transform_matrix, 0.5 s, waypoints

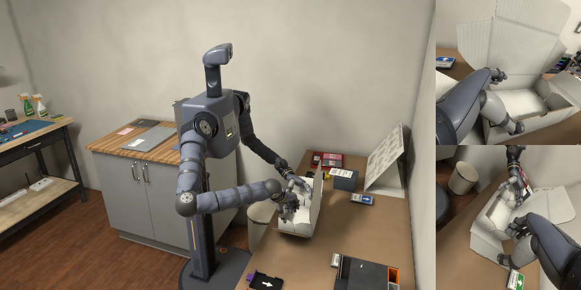R 444 -197 959, 22 4 -97, -2 100 4, 49, tips 15 15 124, 21 79 126, 4 79 125, -12 79 122, -27 82 109. L 431 60 879, 16 -80 -58, -98 -5 -20, 96, tips 15 11 121, 21 -107 122, 4 -110 122, -11 -109 120, -23 -112 96. Base. Camera 730 -1289 1789, -43 81 -41, 89 44 -7
right matrix: -0.975 -0.020 0.221 0.444 -0.012 0.999 0.040 -0.197 -0.222 0.036 -0.974 0.959; gripper: 0.049; thumb: 0.015 0.015 0.124; index: 0.021 0.079 0.126; middle: 0.004 0.079 0.125; ring: -0.012 0.079 0.122; little: -0.027 0.082 0.109
left matrix: -0.126 -0.979 0.158 0.431 -0.595 -0.053 -0.802 0.060 0.794 -0.195 -0.576 0.879; gripper: 0.096; thumb: 0.015 0.011 0.121; index: 0.021 -0.107 0.122; middle: 0.004 -0.110 0.122; ring: -0.011 -0.109 0.120; little: -0.023 -0.112 0.096
base: 0.000 0.000 0.000

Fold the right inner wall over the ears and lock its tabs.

right matrix: -1.000 -0.011 -0.006 0.462 -0.012 0.981 0.192 -0.287 0.003 0.192 -0.981 0.950; thumb: 0.016 0.015 0.124
left matrix: -0.080 -0.990 0.119 0.430 -0.576 -0.052 -0.816 0.059 0.814 -0.133 -0.566 0.868; thumb: 0.015 0.014 0.122; index: 0.021 -0.110 0.122; middle: 0.004 -0.110 0.123; ring: -0.013 -0.107 0.121; little: -0.028 -0.104 0.102
